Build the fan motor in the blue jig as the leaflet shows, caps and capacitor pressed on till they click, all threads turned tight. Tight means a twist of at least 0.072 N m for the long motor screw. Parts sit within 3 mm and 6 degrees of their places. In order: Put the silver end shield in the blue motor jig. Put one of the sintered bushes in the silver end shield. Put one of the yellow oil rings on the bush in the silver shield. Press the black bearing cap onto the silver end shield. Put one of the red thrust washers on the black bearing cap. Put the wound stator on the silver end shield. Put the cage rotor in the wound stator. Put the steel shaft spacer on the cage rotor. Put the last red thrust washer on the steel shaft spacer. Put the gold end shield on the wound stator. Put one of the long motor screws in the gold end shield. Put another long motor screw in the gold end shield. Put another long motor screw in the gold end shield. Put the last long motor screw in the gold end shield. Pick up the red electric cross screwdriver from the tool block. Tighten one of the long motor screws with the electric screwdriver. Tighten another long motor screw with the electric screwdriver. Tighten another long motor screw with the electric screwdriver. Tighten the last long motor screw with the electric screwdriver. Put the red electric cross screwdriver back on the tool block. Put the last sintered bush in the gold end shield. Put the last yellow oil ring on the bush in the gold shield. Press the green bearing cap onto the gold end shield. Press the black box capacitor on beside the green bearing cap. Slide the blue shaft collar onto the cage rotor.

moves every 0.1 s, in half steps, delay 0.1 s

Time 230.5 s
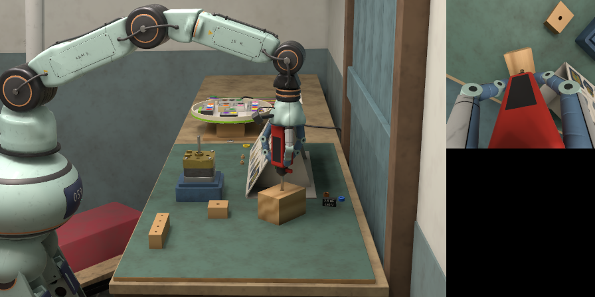C517 R538631657496600501497499600038t500473644i533511646m489516644e457548673

R500514500498500502500
hold
R500502500
Ri446474455m536473459
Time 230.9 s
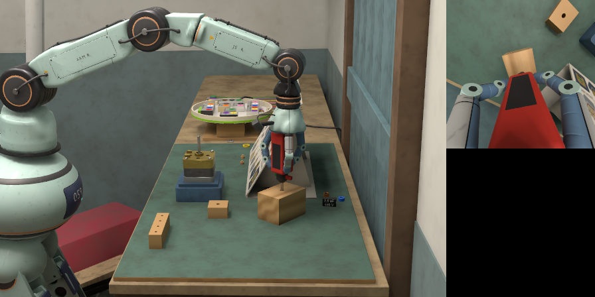C517 R538634657496600500497500600038t500473644i534511646m489516644e457549673

hold
R498498498
R497496492
R493494485
R490494477
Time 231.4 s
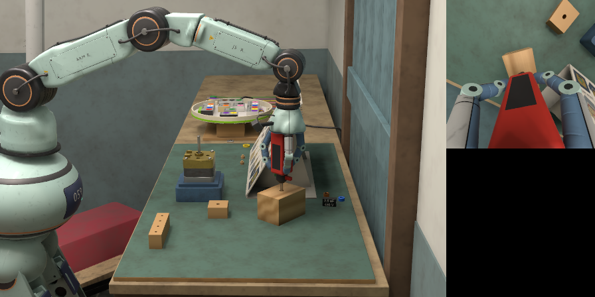C517 R537634656496600500497500600038t500474644i534511646m489516644e457549672

R486494471
R485496463
R484496456
R482496454
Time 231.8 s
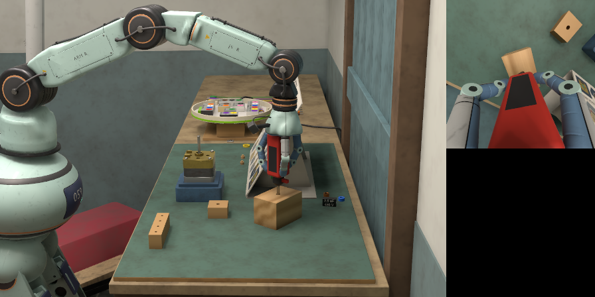C517 R534633648496600500497500600038t500474644i534511646m489516644e455547668

R482496454
R482498454
R482498454
R482498454
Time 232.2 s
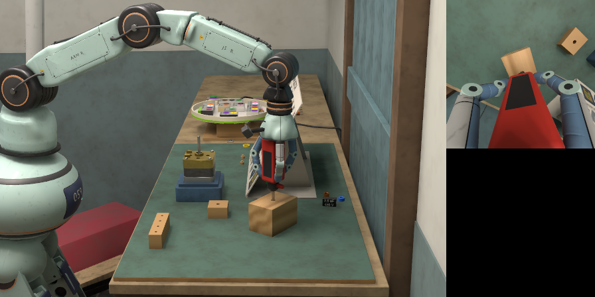C517 R530633638496600500497500600038t500474644i534511646m489516644e453546664

R482498454
R480498454
R482498456
R482498454
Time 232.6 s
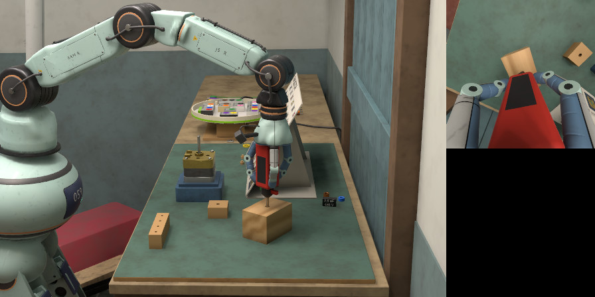C517 R526633628496600500497500600038t500474644i534511646m489516644e451545659

R484498456
R485498463
R486498471
R490498475
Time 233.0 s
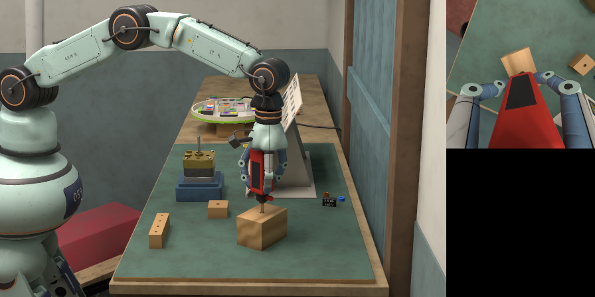C517 R523633620496600500497500600038t500474644i534511646m489516644e450546655

R492500479
R495502490
R498502496
R500500500
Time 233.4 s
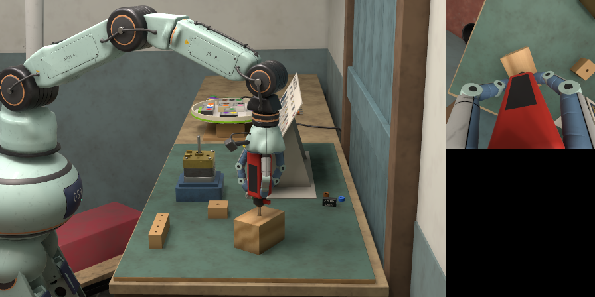C517 R522634617496600500497500600038t500474644i534511646m489516644e449546653

hold
hold
hold
hold
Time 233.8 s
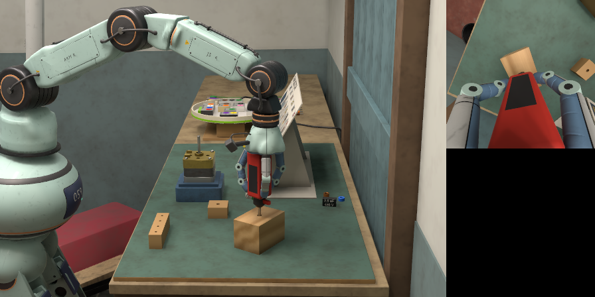C517 R522634617496600500497500600038t500474644i534511646m489516644e449546653

R500500500t500521490i467483484m522484483
Rt500501500i499500500m501500500
Rt500498500i501501500m498501500
R500496500t500496500i503502500m497502500
R500484500t500491500i505505500m486505501
R500466500t500489501i504507500m480507501
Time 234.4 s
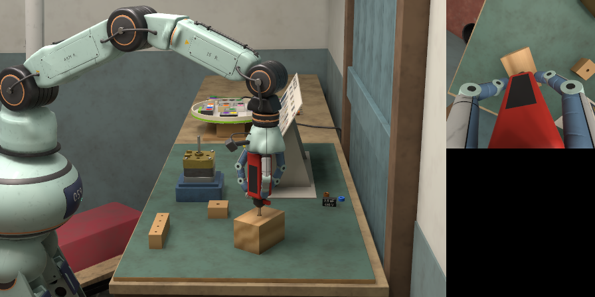C517 R522633617496600500497500600046t500469645i537513646m487518644e449546654

R498448500t500492501i500507500m482502502
R498436500t500497501i496503500m489499501
R498420500i495501500
R500410502
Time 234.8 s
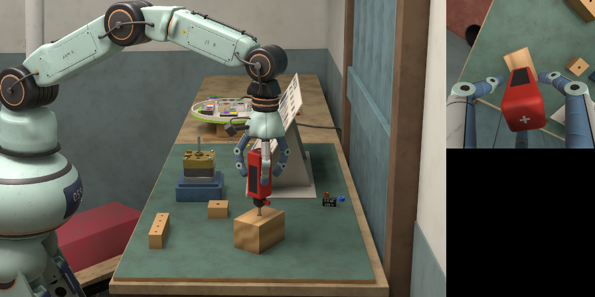C517 R522621617496600500497500600064t500460646i537520647m468521646e447541655

R501412510
R506430523
R520454544i499500500
R535478559
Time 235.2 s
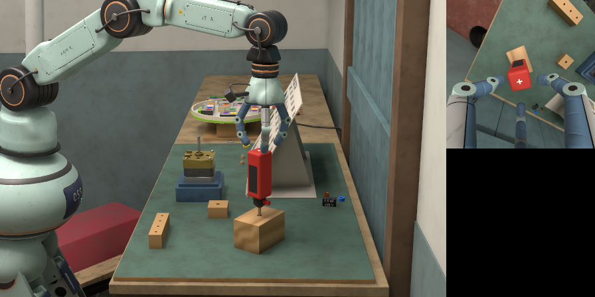C517 R523604620496600500497500600062t500461646i535520647m467520646e447539657

R539502558500506498500
R532516543500514498500
R524518528502524496500
R518516520502532494500
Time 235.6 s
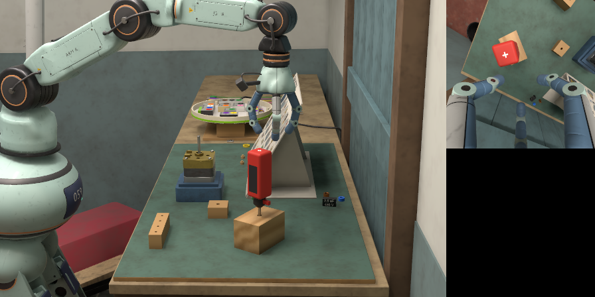C517 R531605632497600500505500600062t500461646i534520647m467520646e451543661

R515516515502536494500
R515516517502538494500
R515516515502538494500
R515514515502538494500
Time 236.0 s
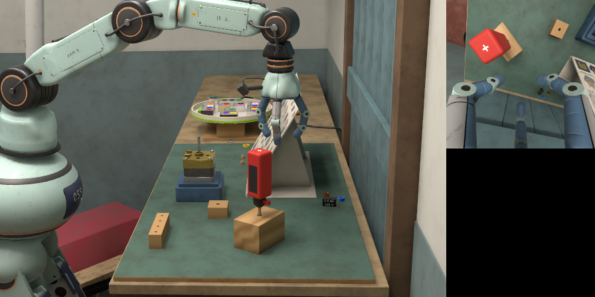C517 R534608635501600502531498595062t500461646i534520647m467520646e451542663

R515516515502538494500
R515516515504538494500
R513518513504538494500
R513518513504538494500
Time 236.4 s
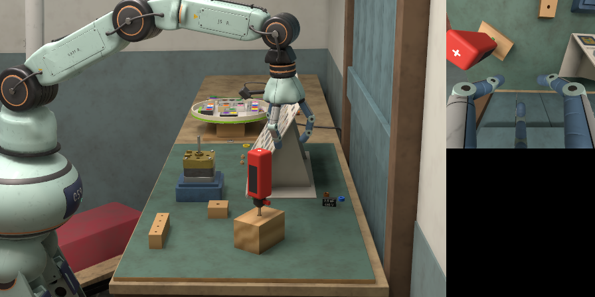C517 R537612639506600503557494582062t500461646i534520647m467520646e451542664

R515516513504536494500
R515518513506536495500
R513518513506538495500
R513518513506538497500
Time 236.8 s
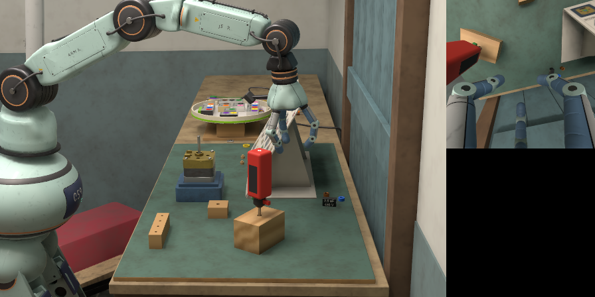C517 R540616641511599505577489562062t500461646i534520647m467520646e451542665

R513518513506536497500
R513520513506536495500
R513518513506536495500
R513518513508536497500
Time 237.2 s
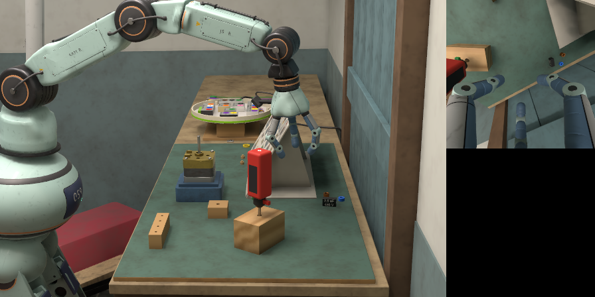C517 R543620644515599505591484538062t500461646i534520647m467520646e452542666

R513520513508538497500
R513520511508536497500
R513518511510536495500
R513520513510536495500
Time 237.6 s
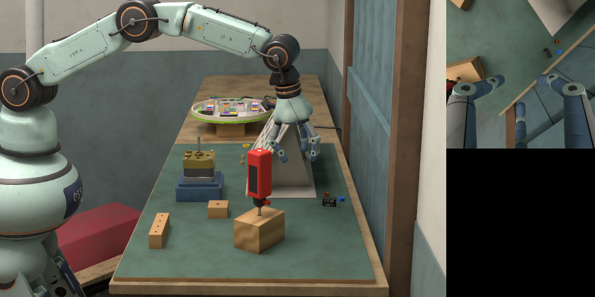C517 R546624647519598507598480510062t500461646i534520647m467520646e453543666

R511520513510536497500
R511520513510536497500
R513520513510536497500
R513520513510536497500
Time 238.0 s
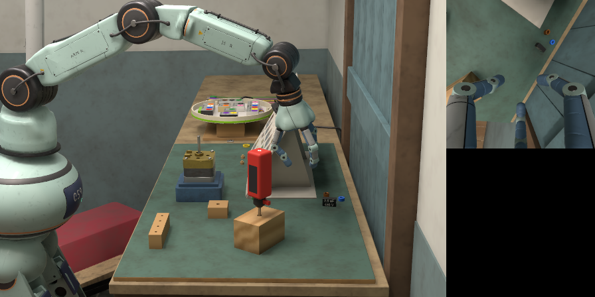C517 R549628650524597509596478481062t500461646i534520647m467520646e453544667

R513520513512536497500
R511518513512536497500
R511518511512536497500
R511520511512534497500
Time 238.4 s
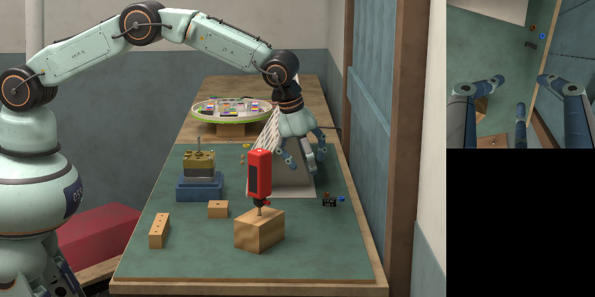C517 R552632653528595510586479454062t500461646i534520647m467520646e454545668

R513524515512532499500
R515524515510526499500
R509516511506514499500
hold
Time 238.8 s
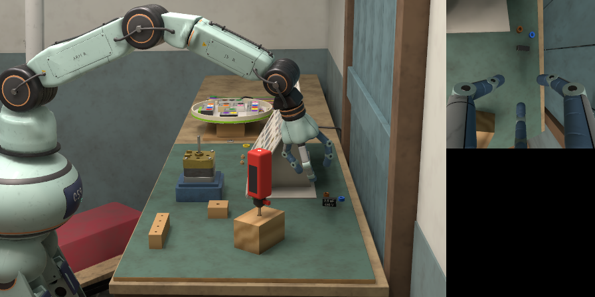C517 R555637656531594511574483435062t500461646i534520647m467520646e456548669

hold
hold
R518532522
R534562543
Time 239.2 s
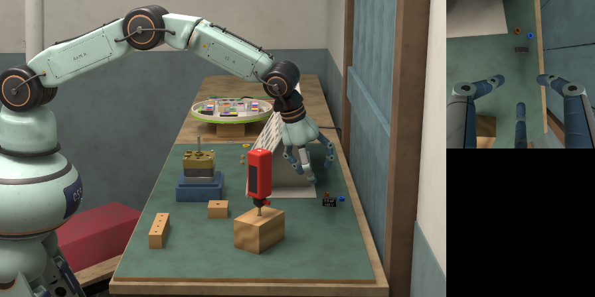C517 R555638657532594511573483434062t500461646i534520647m467520646e457550669

R536570549
R529556543
R517540532
R510526521
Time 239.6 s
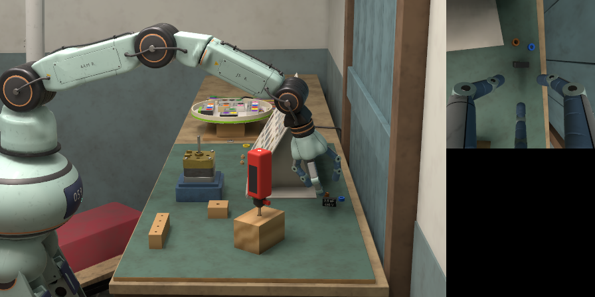C517 R562652666531594511574484434062t500461646i534520647m467520646e462562673

hold
hold
hold
hold
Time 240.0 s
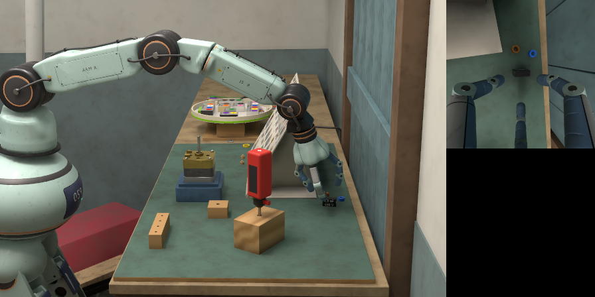C517 R563654668532594511574483434062t500461646i534520647m467520646e463564674

R500500500
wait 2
R504512502500504500500t500504500i495497499m504497499
R510522503502508500500t500519495i476486491m523486492
R514530503502508500500t500505500i493496499m506496499
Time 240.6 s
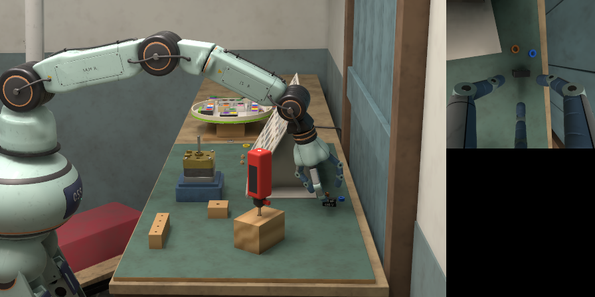C517 R564656669532594511572484432049t500466646i528516645m472516645e463566674

R514534505t500520494i476486490m524486490
R512530505t500492503i511506504m489506504
R508522503i511506504m489506504
R504510500
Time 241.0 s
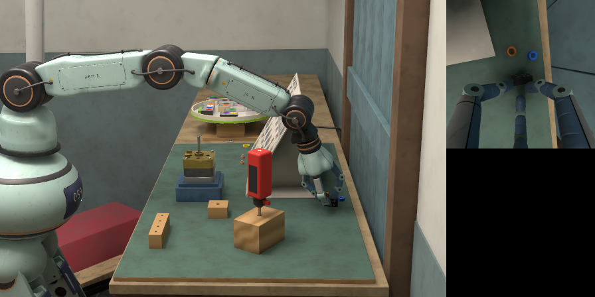C517 R566662669532594511570484431038t500470646i522512644m477513645e465574675

Ri510506503
Ri507504502
R500504502i505503501
hold
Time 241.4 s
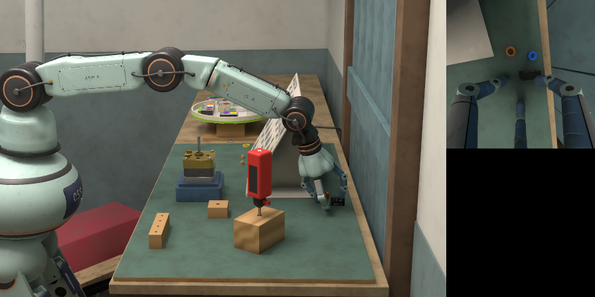C517 R566662669532594511570484431055t500465647i532518647m470517647e465575675

hold
Ri500501500
R500498500500500500500t500509500i493496500m507496500
R500486500t500513500i489494500m511494500
R500476500498496498500i489494500
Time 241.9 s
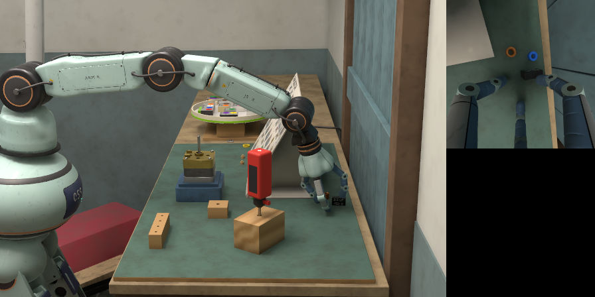C517 R566662670532594511570484431049t500469647i531518647m473516647e465573675

R500478500494482496500m505497500
R500488500488470495500i495497500m503498500
R500492500486464495500t500503499i496497499m504498499
R502492500487464493500t500500499i497498500m501499500
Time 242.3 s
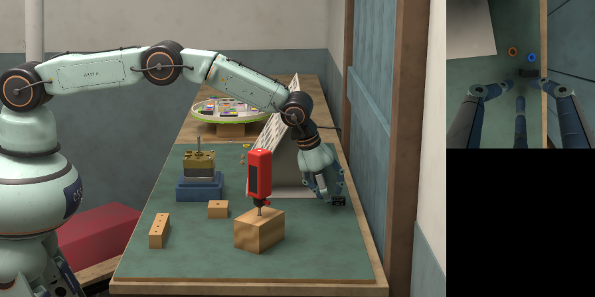C517 R566658669534594510580478444030t500478647i521512647m480511647e464570675

R502492500487464493500t500499500
R502492500487464493500t500499500
R502494502487466493500
R502494502487466493500
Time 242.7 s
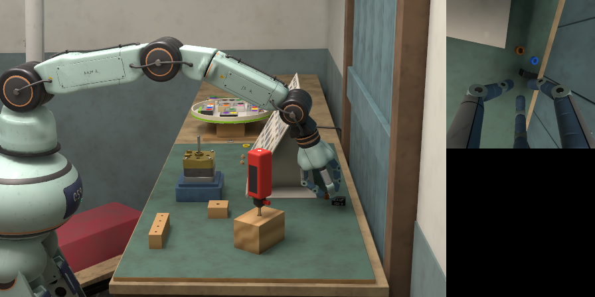C517 R567656670536593511590469470028t500478646i519511647m481511647e463567675

R502494504487466493500
R502494502485466493500
R504496502485466493500
R506496504485466493500
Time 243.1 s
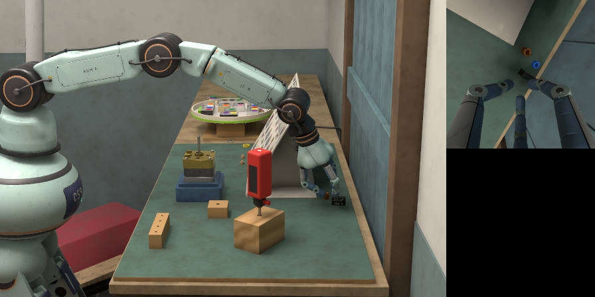C517 R567655670539592510592461497027t500478646i519511647m481511647e463565675

R504496504485466493500
R504496504485466493500
R506496504485466493500
R506498504485466493500
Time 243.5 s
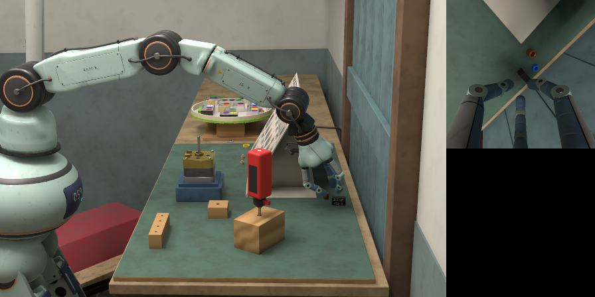C517 R568654671541591510587458526027t500478646i519511647m481511647e463564676

R506498504485466493500
R506498504484466495500
R506500504482466494500
R506500504485468493500
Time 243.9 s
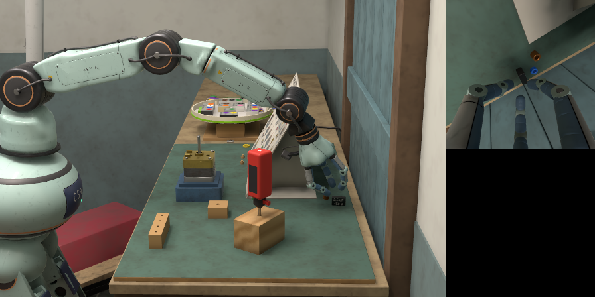C517 R570654672543590510575459552027t500478646i519511647m481511647e463564676

R504500502488476495500
R504500500490482495500
R504502502490484495500
R502500502492486497500
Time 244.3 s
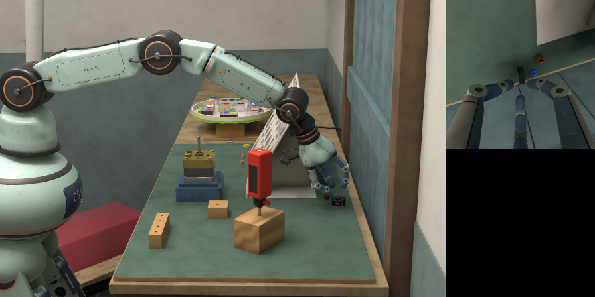C517 R571654673545589510562461568027t500478646i519511647m481511647e463564677

R500500502496492500500
hold
hold
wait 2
R506510501
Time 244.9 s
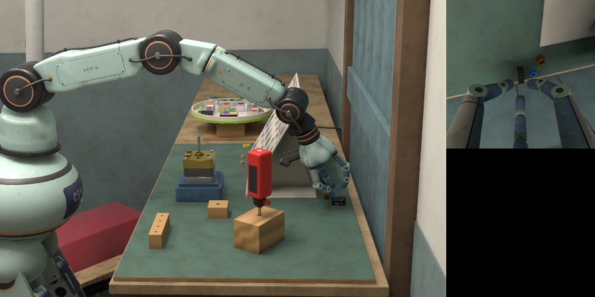C517 R571654673545589510558463572027t500478646i519511647m481511647e463564677

R512520503
R514528503
R516526503502502498500
R512524503
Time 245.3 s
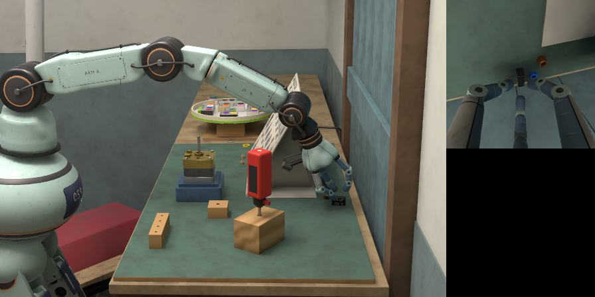C517 R573658674545589510558463572027t500478646i519511647m481511647e465572677

R508516503
R506508501
R502504500
hold
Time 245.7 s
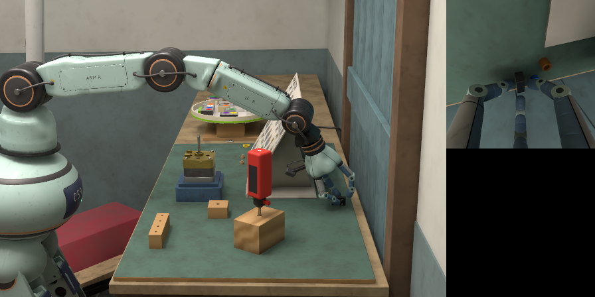C517 R575662674545589510559462571027t500478646i519511647m481511647e465576677

hold
Rt500504501i495497500m505498500
hold
Rt500505500i495497500m505497500
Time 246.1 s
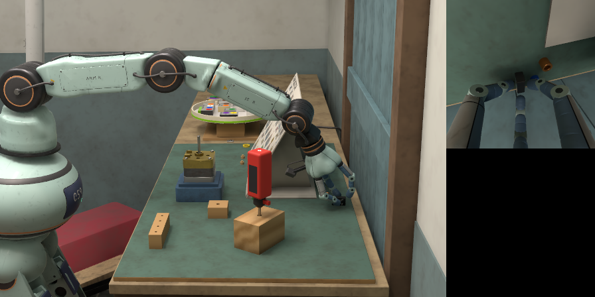C517 R575661674545588510559462571022t500481647i516509647m484510647e465576677

Rt500502499i498499499m501499499
Rt500505498i494497497m505497497
hold
R496500498i496497498m504498499
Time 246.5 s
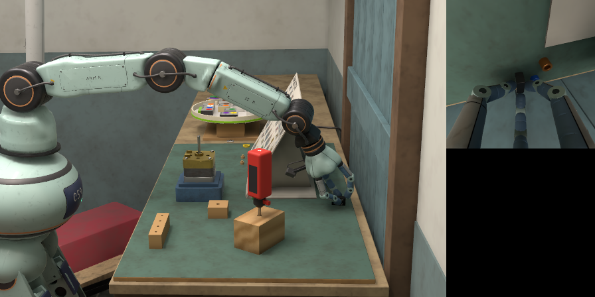C517 R575661674546588510559462571014t500484646i513508646m488507645e465575677

R488498495m502499500
R477498490500500502500
R461498485500500504500m500499500
R448500479500500504500i497496499
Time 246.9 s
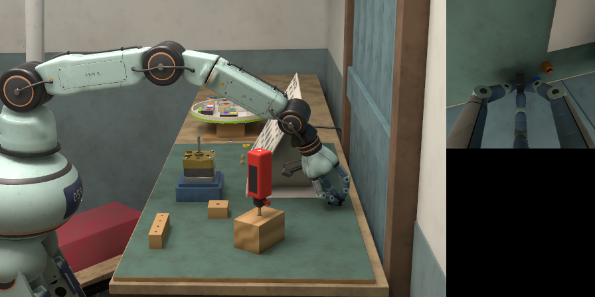C517 R570661672545589510559462571013t500484646i512508646m489507645e464568676

R442500477502500504500
R440500477501500506500
R442500477
R444502477500500504500i498495498m501500500
